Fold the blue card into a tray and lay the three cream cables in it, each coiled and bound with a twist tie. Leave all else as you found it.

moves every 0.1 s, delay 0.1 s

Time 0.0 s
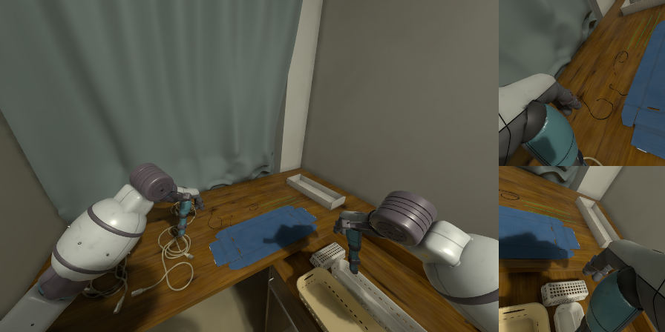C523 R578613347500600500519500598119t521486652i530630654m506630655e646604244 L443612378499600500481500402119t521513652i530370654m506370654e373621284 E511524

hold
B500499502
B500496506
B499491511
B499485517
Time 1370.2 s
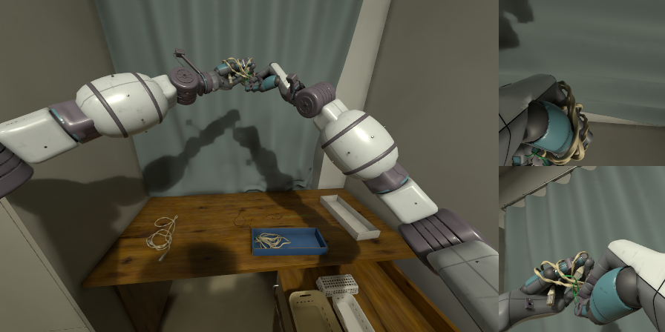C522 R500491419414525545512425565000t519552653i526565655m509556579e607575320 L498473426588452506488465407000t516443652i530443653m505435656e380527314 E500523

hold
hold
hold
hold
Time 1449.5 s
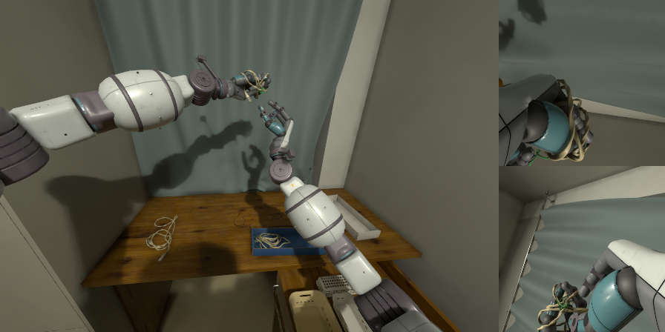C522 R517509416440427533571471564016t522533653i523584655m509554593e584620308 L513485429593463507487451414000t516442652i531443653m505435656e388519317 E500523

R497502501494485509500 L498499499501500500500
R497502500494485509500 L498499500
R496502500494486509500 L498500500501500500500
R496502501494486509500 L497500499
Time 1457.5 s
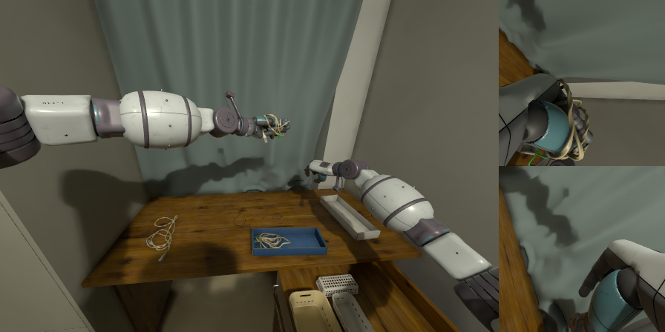C522 R586601452506578562432457560016t521533653i523584655m509554593e627595298 L533525415599486504495443418000t516442652i530443653m505434657e392510316 E500523

R516514484484502512500 L529539488494501508500t508485494i499509496m501510494
R515513483484501512500 L529540488494501508500t508481493i499511495m501511494
R515511483485501512500 L529539489495501508500t508479492i499512495m501512494
R514508482485502512500 L529539489495501508500t509476490i499514494m501513494
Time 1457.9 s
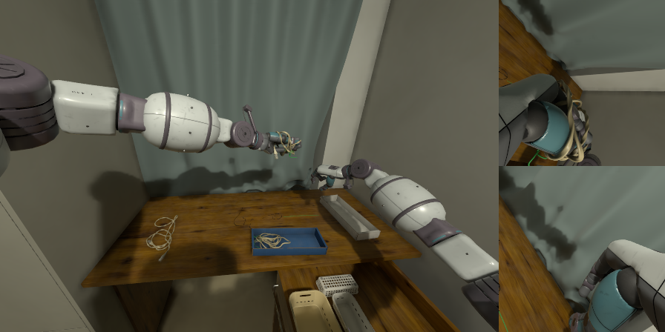C522 R592608444490591541442461572016t521533653i523584655m509554593e630594296 L546544410600498503501435424000t515442652i529443653m505435656e404502318 E500523

R514507481485502512500 L527539490494500508500t510473488i500515493m502514493
R513505480485501512500 L523538491494500508500m502513493
R514503479485501512500 L519535493495500509500
R513500478485501513500 L513533496495499509500
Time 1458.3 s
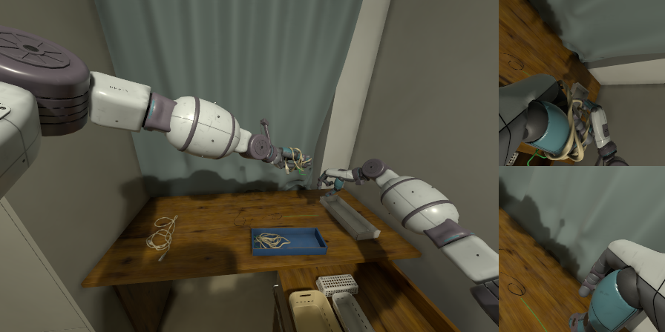C522 R597611435474594522450468581016t521533653i523584655m509554593e632593295 L557561405600509502507430429000t515441651i529444652m505435657e419496320 E500523

R513499478485501513500 L509530498495498510500t509477490i500513494m502513493
R513497477485500513500 L507530498495498510500t510474489i500515493e527493501
R513495477485500513500 L507529498495498510500e523498502
R513493476485500513500 L505530500495498510500t509477490i499513494e520503504
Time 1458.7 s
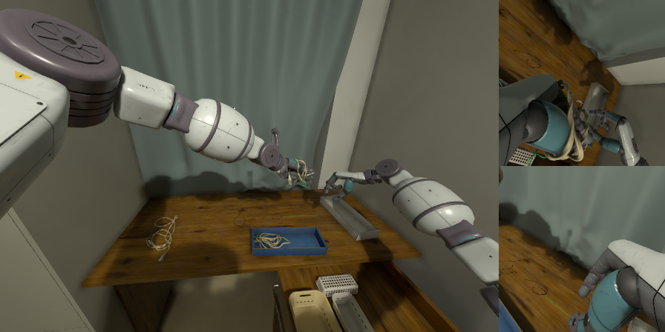C522 R601611426459591505456476586016t521533653i523584655m509554593e634592293 L560573405598520502517427434000t515441651i529444652m505435657e431493321 E500523

R514492476485500513500 L505531500495498511500t509476490e518507507
R515487477486499513500 L506529500495498511500t508482493i499509496m501511494e516510506
R513488477487499513500e506493496 L507532500495498511500t508481493e514518510
R510491482490499510500 L507538499494498512500t507487496i499506498m501509495e512527513
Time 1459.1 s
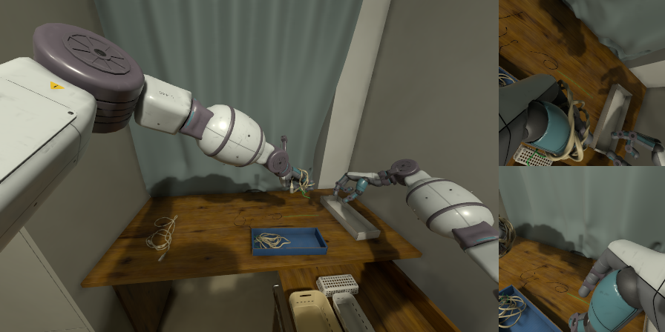C522 R607606413440579485460487591016t521533653i523584655m509554593e637590290 L562587404593537503531426441000t516441652i530444653m505435657e438496323 E500523

R507493489494500506500 L508540500494498514500t507490497i499504498m502508496e514534515
R502498495496500503500 L509547500494498515500e517543517
L510550501494498514500t507488496i499506498m501510495e519547516
L509551502496498513500t507489497m501510495e518550514
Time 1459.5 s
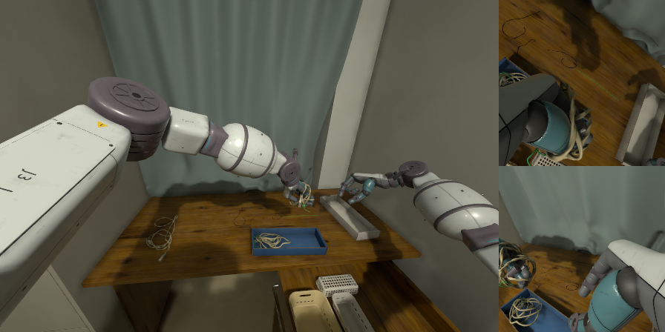C522 R609604409434572479461491592016t521533653i523584655m509554593e639590289 L565604404585552502545428447000t515442652i530443653m505433657e444511330 E500523

R500501500 L508553501498499512500i500505498e518552512
L507552502500499511500t508487495i499507497m502510495e522544508
L507548502501500510500t508484494i499509496m501511494e522540505
L505530500501500506500t508481492i499511495m501512493e514528503
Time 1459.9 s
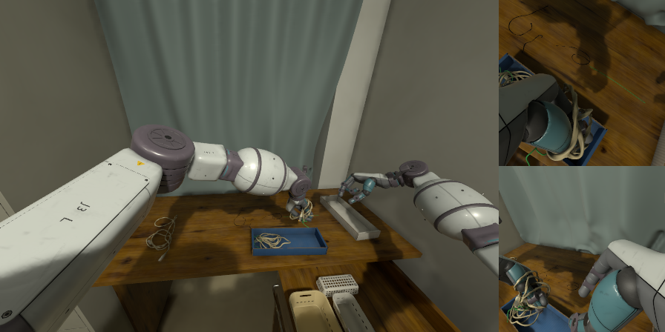C522 R609603408434572478461492592016t521533653i523584655m509554593e639589289 L568629405573568500559436451000t515441652i529443653m506434657e452531335 E500523

L502511499t509479491i499513494m501513493
Lt509476489i499514493m502514492
L499501499
Li496511494
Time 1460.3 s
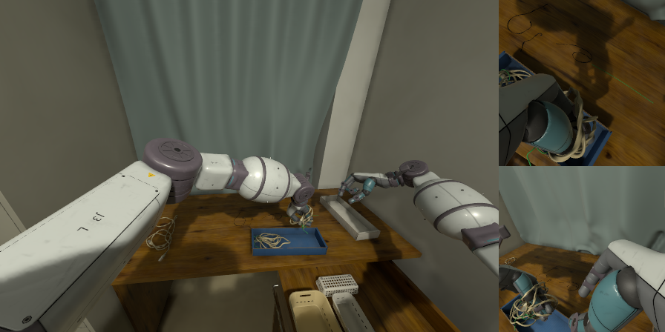C522 R609603409434572478461491592016t521533653i523584655m509554593e639589289 L569634405571571501562439450000t517439651i532445652m505434656e455538335 E500523

Li498513494m502514493
L501500501
R501500501 Lt508477490i498514493m502515492
hold
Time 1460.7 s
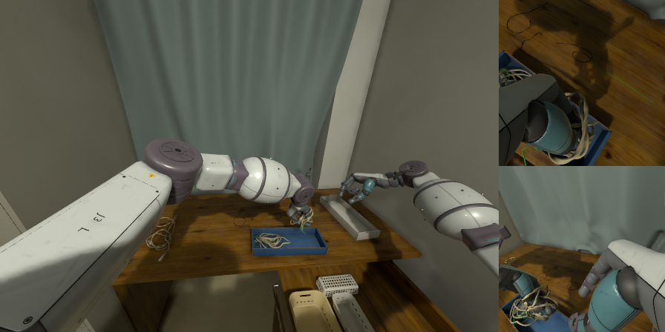C522 R609603409434572478461492592016t521533653i523584655m509554593e639589289 L569634405571570501562439451000t515439651i529444653m505432657e455539335 E500523

R500500500
hold
hold
hold
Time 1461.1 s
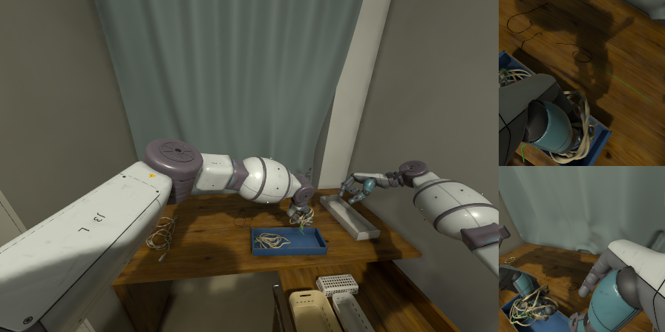C522 R609603409434572478461492592016t521533653i523584655m509554593e639589289 L569634405571570501562439451000t517438651i531445652m506432657e456539336 E500523

E500501
L500500500 E500512
E500533
E500550
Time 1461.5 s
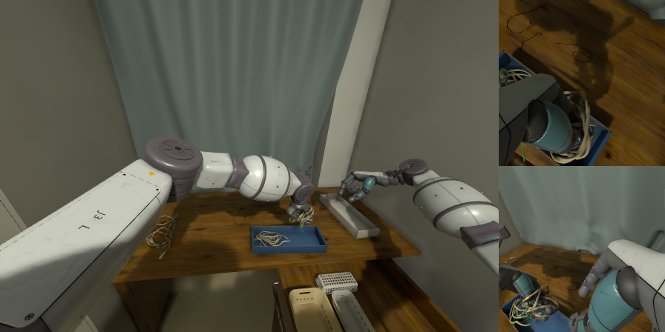C524 R609603409434572478461492592016t521533653i523584655m509554593e639589289 L569634405571570501562439451000t517438651i531445652m506432657e456538336 E500524

E500551
hold
hold
hold
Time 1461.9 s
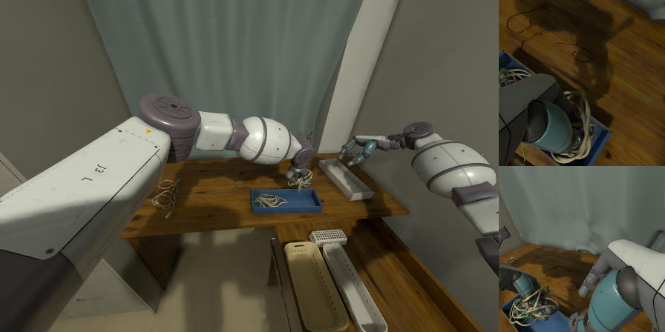C534 R609599410434572478461492592016t521533653i523584655m509554593e639585290 L569630406571570501562439450000t517438651i531445652m506432657e456534337 E500534

hold
hold
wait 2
L501509502500500507500e513509500
L503519503500500513500e525519499
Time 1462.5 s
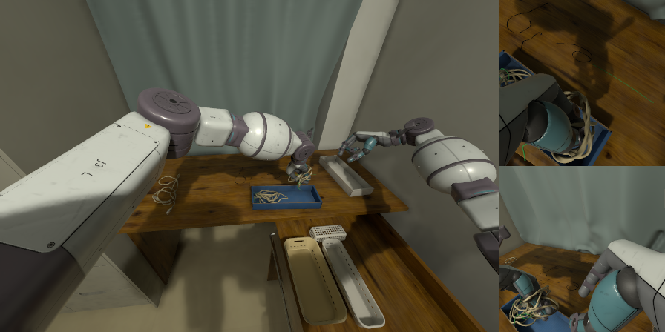C535 R609599410434572478461492592016t521533653i523584655m509554593e639584290 L569630406571570501562439450000t517438651i531445652m506432657e456534337 E500535

L505525502499500515500e532525497
L505523503500500515500e532525496
L504521502500500515500e532525494
L503523499500499514500e531528493
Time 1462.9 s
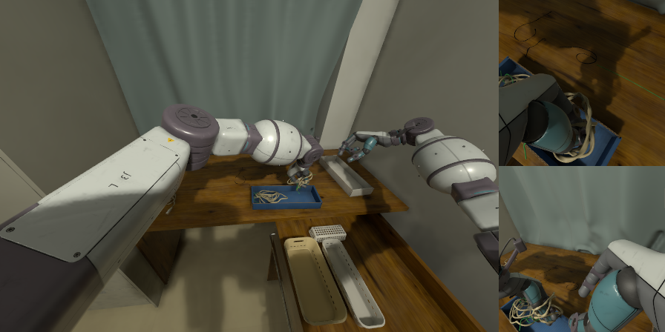C535 R609598410434572479461491592016t521533653i523584655m509554593e639584290 L569638408556583500572451451000t517438651i531445652m506432657e467542336 E500535

L504518500501499512500e528525492
L503517500501500511500e527525491
L503518499500500510500e526526491
L503517499500500510500e526525490
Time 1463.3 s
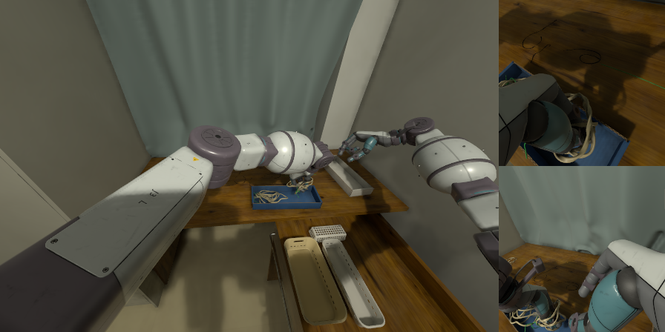C535 R609599410434572478461492592016t521533653i523584655m509554593e639584291 L570647408541591500580465451000t517438651i531445652m506432657e479554333 E500535

L504518499500500510500e528525488
L503516499501500509500e527522487
L502510499501500506500t507488494i498507496m500510494e517514491
Lt505506500i499492501m500498498
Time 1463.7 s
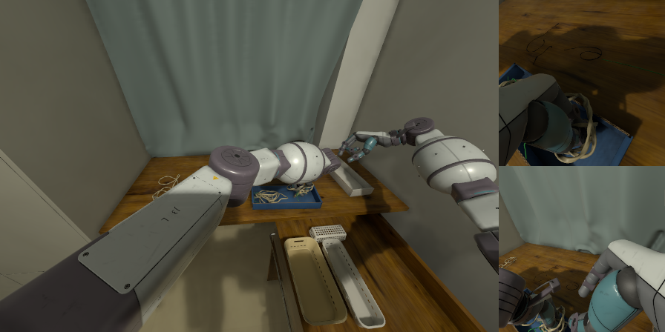C535 R609599410434572478461492592016t521533653i523584655m509554593e639584290 L571653407529596499583474451000t517438651i531445652m506432657e489564328 E500535

Lt505518502i499488501m500490500
Lt506522503i501483503m500491499
Lt508526504i500477503m501496498
Lt509524505i500478505
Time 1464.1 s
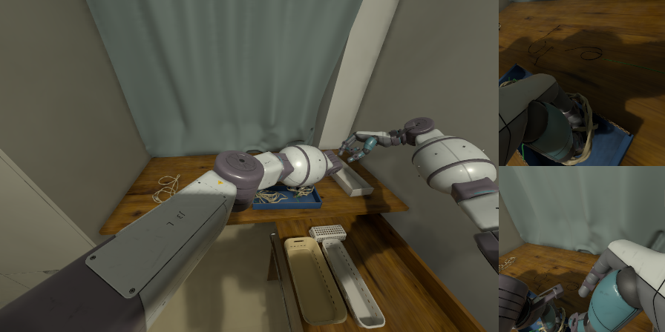C535 R609598410434572478461491592016t521533653i523584655m509554593e639584290 L571655407526597500584478451000t515443649i530443650m505424657e491565327 E500535

L501500500t505514502i499493501
Lt503508501
Lt500494499i500503499m500502499
Lt499482496i500507497m500504498
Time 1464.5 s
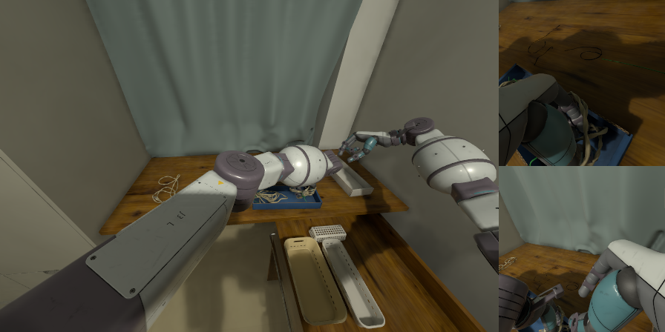C535 R609599410434572478461492592016t521533653i523584655m509554593e639584290 L571655407526597500584478451020t524465653i530423654m506425654e491565327 E500535

Lt500473492i500512495m500507497
Lt501473490i500514495m500507497
Lt501484494i500509497
Lt498514505i500494503m500493503
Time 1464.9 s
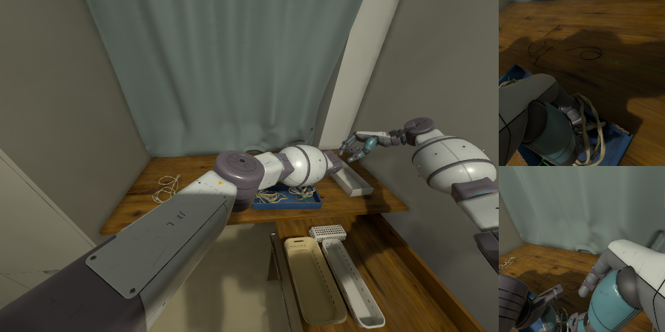C535 R609599410434572478461492592016t521533653i523584655m509554593e639584290 L571655407526597500584478451000t523445648i530431651m506432651e491565327 E500535

Li500494503
hold
hold
hold
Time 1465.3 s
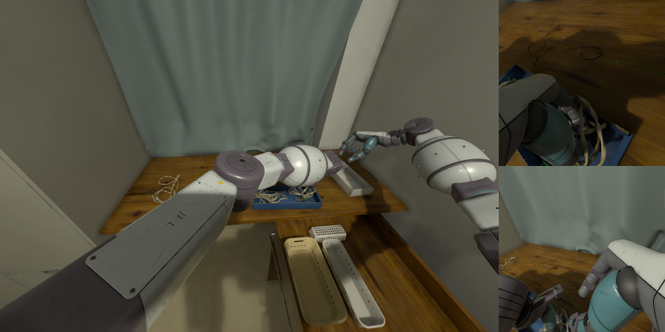C535 R609599410434572478461492592016t521533653i523584655m509554593e639584290 L571655407526597500584478451009t521456653i530426654m506426654e491565327 E500535

hold
L499499499
hold
hold
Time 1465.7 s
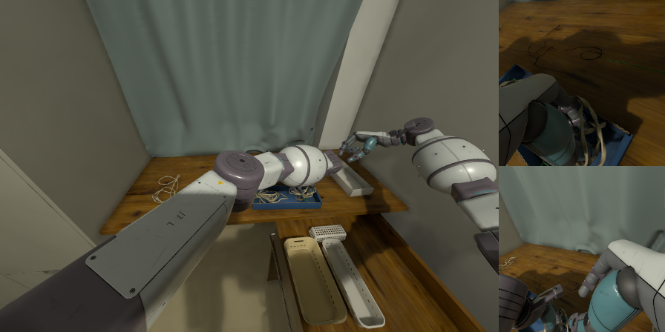C535 R609599410434572478461492592016t521533653i523584655m509554593e639584290 L571655407526597500584478451013t521459653i530425655m506425654e491565327 E500535

hold
L499496500
L497492500
L496489501e491500503
